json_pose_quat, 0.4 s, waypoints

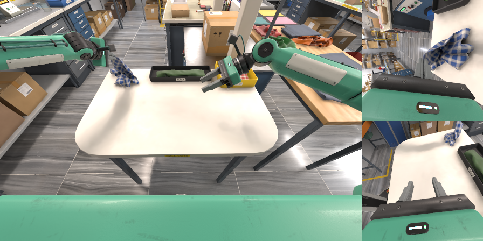R 559 -91 166, 0 82 -57, 100 0 0, 51. L 806 348 149, 80 -13 -58, -57 10 -81, 2. Base. Head 0 52. Camera 130 0 488, 61 0 -79, 0 -100 0
{"right": {"position": [0.559, -0.091, 0.166], "rotation": [0.327, -0.627, -0.626, -0.329], "gripper": 0.051}, "left": {"position": [0.806, 0.348, 0.149], "rotation": [0.299, -0.573, 0.679, -0.347], "gripper": 0.002}, "base": [0.000, 0.000, 0.000], "head": [-0.001, 0.908]}

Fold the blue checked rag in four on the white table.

{"right": {"position": [0.559, -0.091, 0.167]}, "left": {"position": [0.781, 0.327, 0.203], "rotation": [0.259, -0.605, 0.693, -0.294], "gripper": 0.000}, "base": [0.000, 0.000, -0.001], "head": [-0.013, 0.904]}
